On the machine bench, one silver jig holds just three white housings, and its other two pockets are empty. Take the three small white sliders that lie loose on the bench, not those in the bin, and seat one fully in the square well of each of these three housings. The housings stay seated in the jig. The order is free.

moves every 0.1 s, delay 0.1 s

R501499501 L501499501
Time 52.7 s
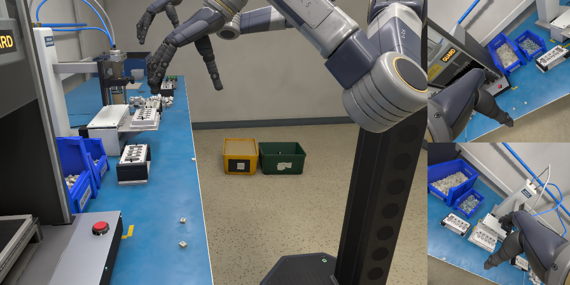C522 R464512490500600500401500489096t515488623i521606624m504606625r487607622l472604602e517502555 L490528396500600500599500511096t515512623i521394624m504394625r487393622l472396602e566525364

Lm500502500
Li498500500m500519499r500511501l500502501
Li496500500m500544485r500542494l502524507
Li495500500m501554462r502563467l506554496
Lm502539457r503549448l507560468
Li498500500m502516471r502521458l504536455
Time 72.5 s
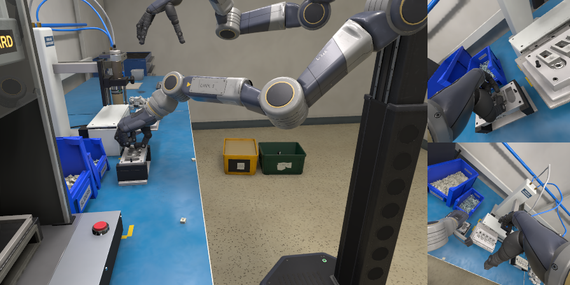C522 R464512490500600500401500489096t515488623i521606624m504606625r487607622l472604602e517501555 L441587459488599507598511514002t518466606i518443608m507455562r490458556l478459551e541541415

L501500500502500492500
L501501499502500493500
L501501500503500494500
L501500500503500496500
L501501499502501499500
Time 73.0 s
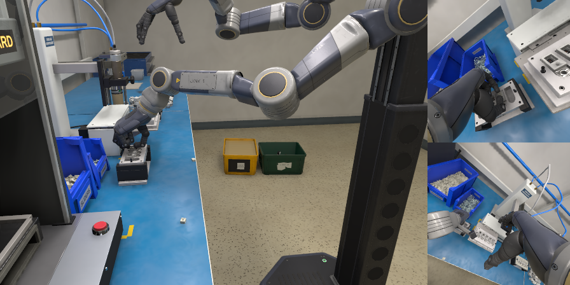C522 R464512490500600500401500489096t515488623i521606624m504606625r487607622l472604602e517501555 L441588459499599511599499514002t518466606i518443608m507455562r490458556l478459551e537537418

L501501499502500500500
hold
hold
Lt500498499i501503499
Lt501500500i500501500
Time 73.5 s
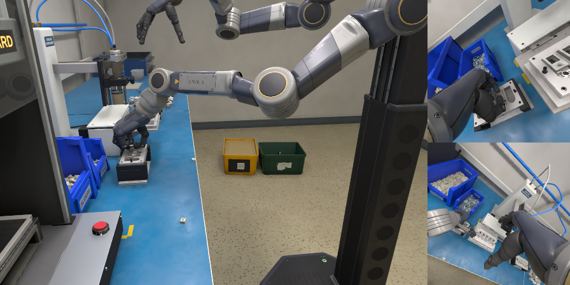C522 R464512490500600500401500489096t515488623i521606624m504606625r487607622l472604602e517501555 L441588459499599513599499514002t518466606i519443608m507455562r490458556l478459551e537537418

Lt500502500i500498500
Lt500504501i499497500
Lt499505500i499493500m500500501r500500501l500500501
Li499493500m500501505r500500503l500501503
Lm500502507r500501503l501503504
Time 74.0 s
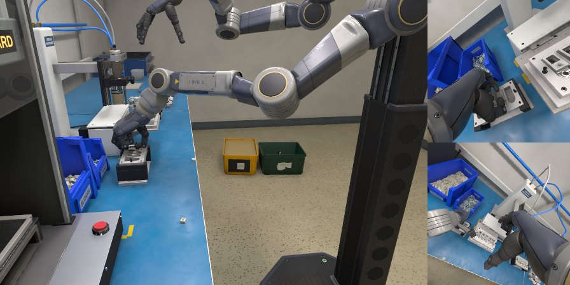C522 R464512490500600500401500489096t515488623i521606624m504606625r487607622l472604602e517501555 L441588459499599513599499514010t518471607i518436608m507455564r490458557l478459552e537537418

Li500498500m500502508r500502506l501502505
Lm499500506r500501505
Lm499500504l501500502
Lr500500502l501500502
Lr500500502
L501497499m500500501l500500502
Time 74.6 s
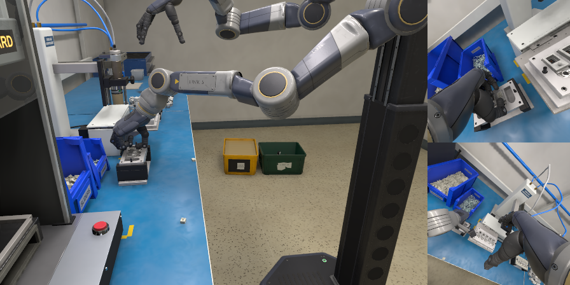C522 R464512490500600500401500489096t515488623i521606624m504606625r487607622l472604602e517501555 L441588459499599513599499514011t517472606i518434608m506457573r490459564l479461558e537537418

L501493499r500500502
L501489500r500501501
L502485500
L504478500501502500500
L506470500501504500500e497494490
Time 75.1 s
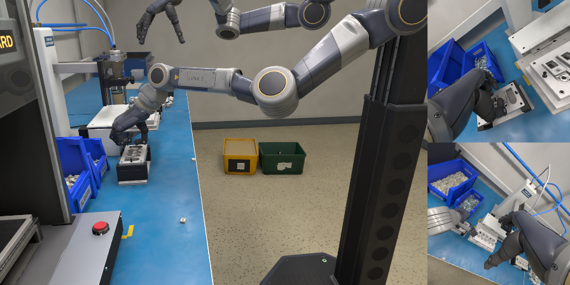C522 R464512490500600500401500489096t515488623i521606624m504606625r487607622l472604602e517501555 L441581459499599513599499513011t517472606i518434608m506457574r490460566l479461559e537536416

L516469501502510500500
L529476502504519500500
L538488503505525500500
L539499504505528499500
L536510507505528498500
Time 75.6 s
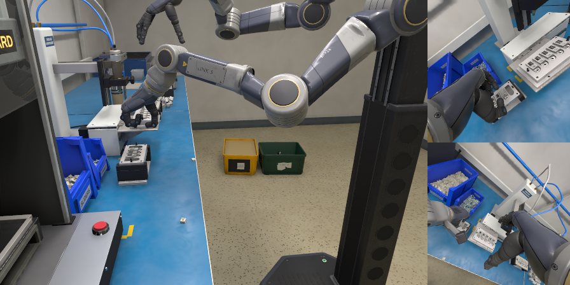C522 R464512490500600500401500489096t515488623i521606624m504606625r487607622l472604602e517502554 L456572461505598519597499477011t517472606i518434608m506457574r490460566l479461559e544542405

L532517509506528498500
L529522511506528497500
L527525512505528497500
L526528513504528497500
L526529514504528496500
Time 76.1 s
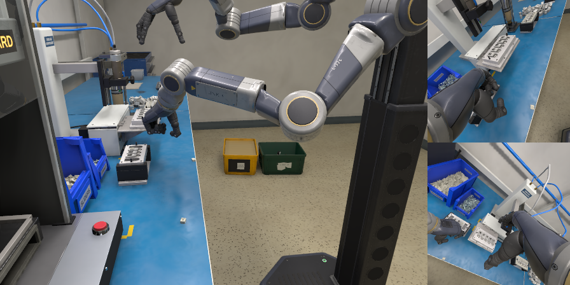C522 R464512490500600500401500489096t515488623i521606624m504606625r487607622l472604602e517502554 L471582467519596522576500435011t517472606i518434608m506457574r490460566l479461559e549547405

L523526513504525496500
L519522510503521497500
L514517507502516498500
L510511505501511498500
L507506503500507499500
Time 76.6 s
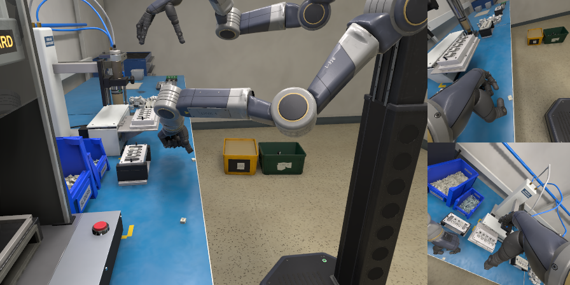C522 R464512490500600500401500489096t515488623i521606624m504606625r487607622l472604602e517502554 L481595472533593517545500411011t517472606i518434608m506457574r490460566l479461559e545545411

L505503502
L503501500500501500500
hold
hold
hold
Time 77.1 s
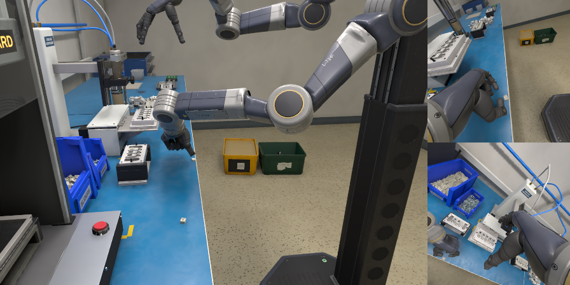C522 R464512490500600500401500489096t515488623i521606624m504606625r487607622l472604602e517502554 L482596473534593515541500409011t517472606i518434608m506457574r490460566l479461559e544545412

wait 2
L502504500500503500500
L504508501500505500500
L505510501500504500500
L505511501500503500500
L505510501500502500500e497498502
